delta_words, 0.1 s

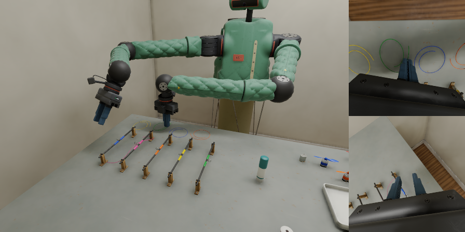R -305 355 697, -40 82 -41, -71 0 70, 30. L -49 474 870, 0 100 0, 81 0 -59, 1. Camera 1304, -1 44 90, 100 2 0

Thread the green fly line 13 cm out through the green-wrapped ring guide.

R up 1 away 1 L up 33 tipaway 0 open 3
